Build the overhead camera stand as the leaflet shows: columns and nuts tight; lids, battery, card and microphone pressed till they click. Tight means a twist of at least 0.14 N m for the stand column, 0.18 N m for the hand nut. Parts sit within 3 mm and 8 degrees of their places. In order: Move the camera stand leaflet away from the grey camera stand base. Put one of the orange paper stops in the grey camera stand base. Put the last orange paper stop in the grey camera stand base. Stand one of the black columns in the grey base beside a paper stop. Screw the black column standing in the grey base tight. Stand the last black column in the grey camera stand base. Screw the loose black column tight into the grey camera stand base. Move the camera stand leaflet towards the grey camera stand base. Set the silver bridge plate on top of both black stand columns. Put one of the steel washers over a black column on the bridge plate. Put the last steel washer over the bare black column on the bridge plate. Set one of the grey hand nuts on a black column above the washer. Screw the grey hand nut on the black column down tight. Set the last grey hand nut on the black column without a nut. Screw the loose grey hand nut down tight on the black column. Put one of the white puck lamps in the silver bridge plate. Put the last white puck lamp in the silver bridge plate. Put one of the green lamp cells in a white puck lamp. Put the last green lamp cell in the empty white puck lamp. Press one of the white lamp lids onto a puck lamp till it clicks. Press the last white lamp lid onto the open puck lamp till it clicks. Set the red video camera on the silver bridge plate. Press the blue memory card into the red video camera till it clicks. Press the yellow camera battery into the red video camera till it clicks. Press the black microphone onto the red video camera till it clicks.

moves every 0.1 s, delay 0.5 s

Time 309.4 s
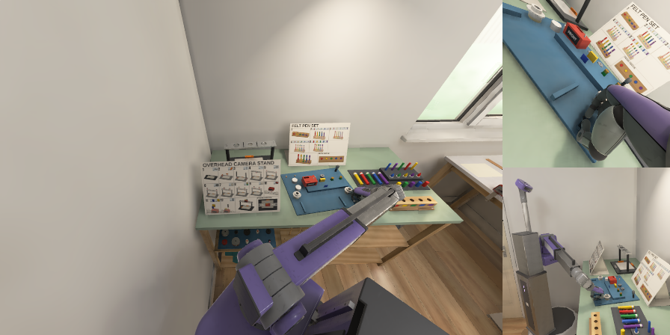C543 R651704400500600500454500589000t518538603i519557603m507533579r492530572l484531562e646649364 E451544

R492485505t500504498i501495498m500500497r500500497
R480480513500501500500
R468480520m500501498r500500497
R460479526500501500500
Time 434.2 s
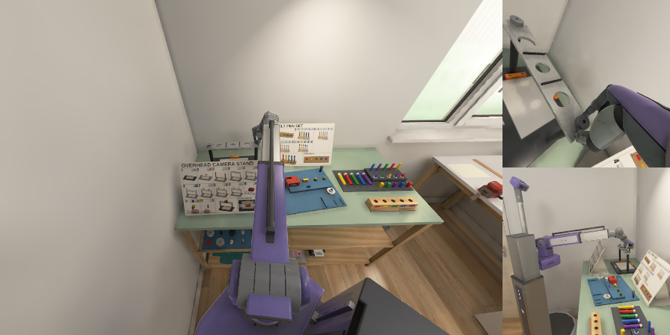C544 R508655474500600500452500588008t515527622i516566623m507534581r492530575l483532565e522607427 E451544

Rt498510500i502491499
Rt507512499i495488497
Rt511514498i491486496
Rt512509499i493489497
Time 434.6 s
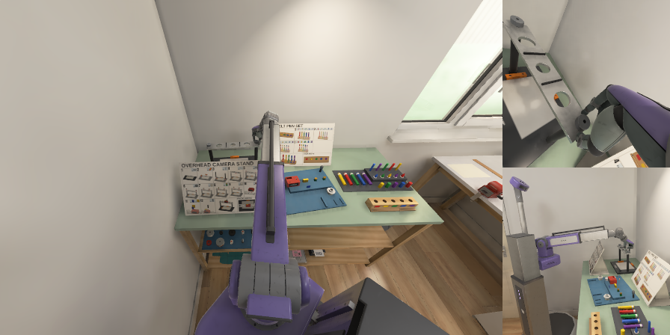C544 R508655474500600500452500588013t508524622i523568623m507534581r492530575l483532565e522607427 E451544

Ri493489497
Rt513509498
Rt513509497i493488497
R501500499t513511496i493488496
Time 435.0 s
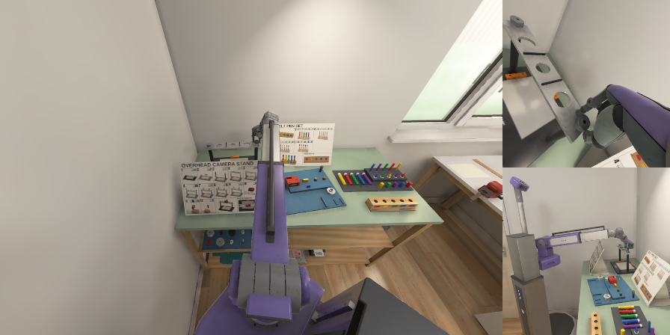C544 R507655474500600500452500588000t500534622i531559622m507535581r492530575l483532565e522607427 E451544

Rt513512495i493488496
Rt513513495i494487496
Rt512514495i496485496
hold
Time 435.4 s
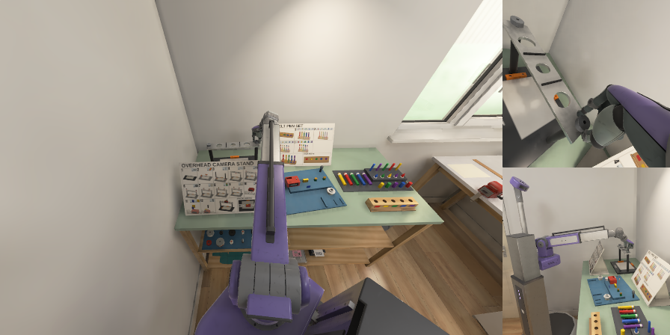C544 R507655474500600500452500588000t502532623i527560622m507535581r492530575l483532565e522607427 E451544

Rt502499500i498500500
Rt500496499i499503500
Rt499496499i499504500
Rt496497500i504502501
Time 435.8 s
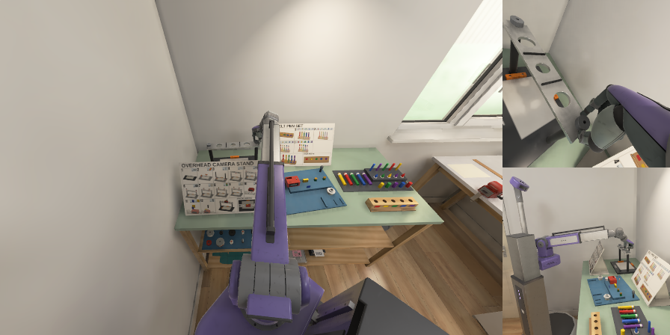C544 R508655474500600500452500588006t510528622i520565623m507534581r492530575l483532565e522607427 E451544

Rt490501500i510499501
Rt485505500i514495500
Rt486508500i512493499
Rt494509500i505492499
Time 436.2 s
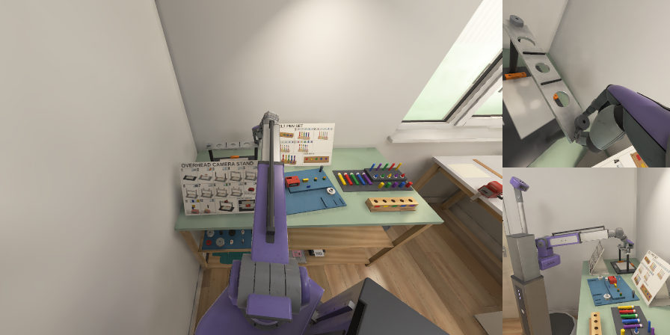C544 R508655474500600500452500588010t515526622i516567623m507534581r492530575l483532565e522607427 E451544

Rt504511499i497489498
Rt511514498i493486496
Rt513509499i493488497
hold
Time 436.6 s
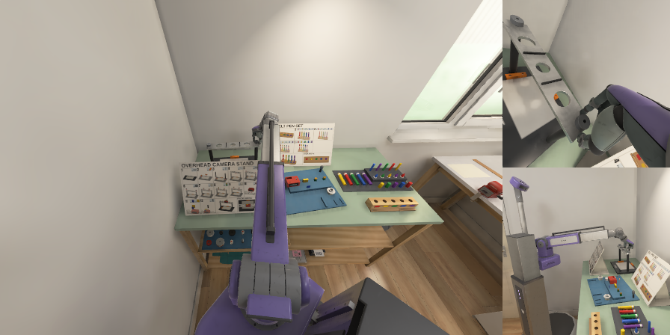C544 R508655474500600500452500588011t505525622i526567623m507534581r492530575l483532565e522607427 E451544

Rt512508498i493489497
Rt512509497i493488496
Rt513510496i493488496
Rt513511496i493487496
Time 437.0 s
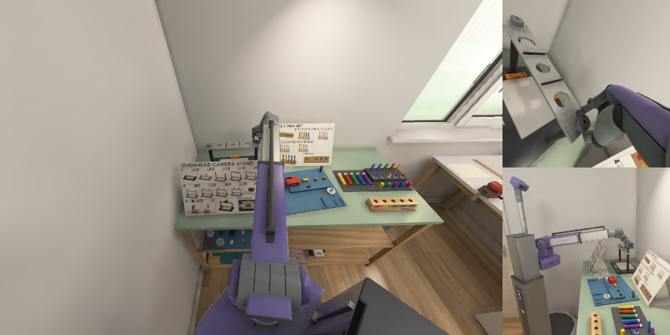C544 R508655474500600500452500588000t501534622i530559622m507535581r492530575l483532565e522607427 E451544

Rt513512496i493486496
Rt512513495i494485496
hold
Rt503499499i496500499
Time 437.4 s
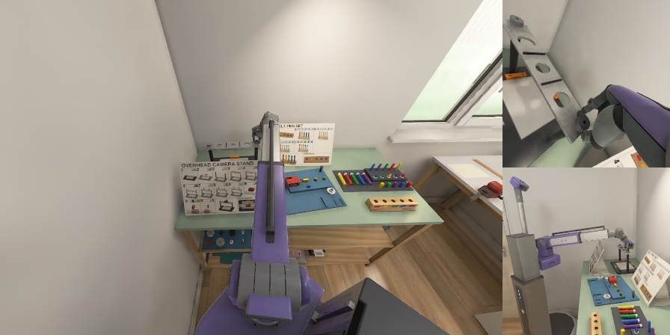C544 R508655474500600500452500588001t503532622i527561623m507534581r492530575l483532565e522607427 E451544

Rt501498499i498503500
Rt500496499i499505500
Rt498497500i502503501
Rt493499500i508500501
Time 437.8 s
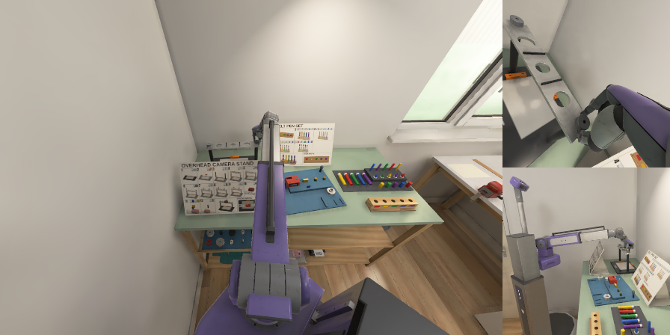C544 R508655474500600500452500588006t512528623i519565623m507534581r492530575l483532565e522607427 E451544

Rt487504500i513496500
Rt486507500i514493499
Rt491508500i509492499
Rt500510500i500491498
